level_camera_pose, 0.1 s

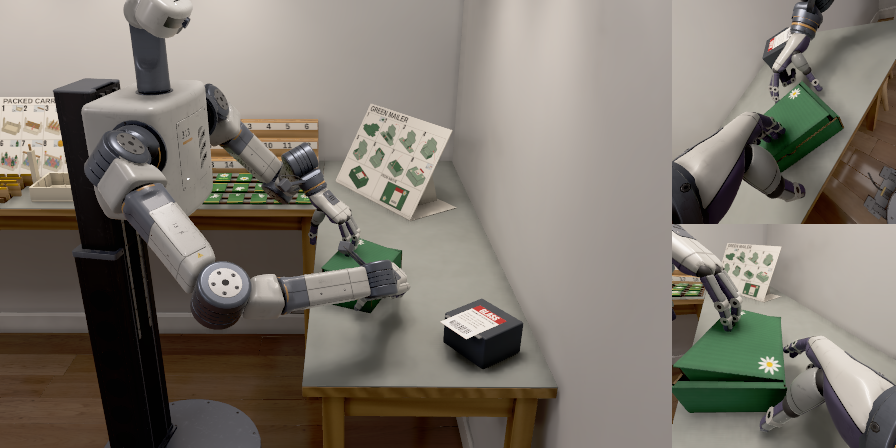R 87 754 1307, -27 82 50, 67 -21 71, 96, tips 15 -12 123, 24 106 124, 7 107 125, -10 40 67, -22 39 59. L -16 693 1435, -6 100 3, -88 -7 46, 83, tips 15 3 124, 21 -97 126, 4 -95 125, -13 -96 122, -27 -94 107. Base. Camera 1594, 0 40 91, 100 0 0
R522688577473582550567479571096t500500500i500500500m500500500r500500500l500500500 L496673609494600503412493546083t500500500i500500500m500500500r500500500l500500500 B500500500

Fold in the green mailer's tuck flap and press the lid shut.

L495675609491600504412491546083i500500499m500502500l499497498
